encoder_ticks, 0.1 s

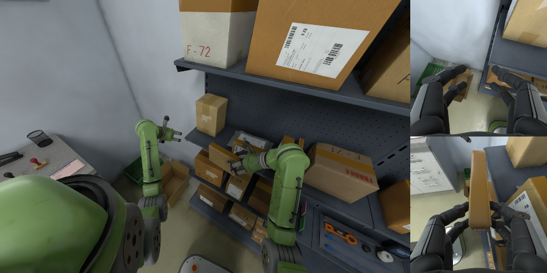R joints -11 13 19 110 95 -141 110, 507 43 1124, 23 66 -71, 95 -33 0, 27, tips 18 -20 147, 18 23 147, -18 22 146, -18 -21 146. L joints 31 11 22 102 58 -117 109, 594 411 1094, 68 3 -73, 4 -100 0, 45, tips 18 30 147, 18 -31 147, -18 -31 147, -18 31 147. Torso joints 791. Base. Head 21 43. Camera 112 31 1643, 68 26 -69, 36 -93 0
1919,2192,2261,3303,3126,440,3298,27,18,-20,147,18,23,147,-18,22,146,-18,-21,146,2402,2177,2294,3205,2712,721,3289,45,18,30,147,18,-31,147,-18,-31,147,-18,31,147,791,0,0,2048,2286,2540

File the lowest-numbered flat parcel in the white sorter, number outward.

1921,2190,2262,3304,3129,440,3298,12,18,-11,144,18,11,143,-18,10,143,-18,-11,143,2402,2175,2296,3208,2712,720,3291,45,18,30,147,18,-31,147,-18,-31,147,-18,31,147,791,-1,-2,2047,2285,2540
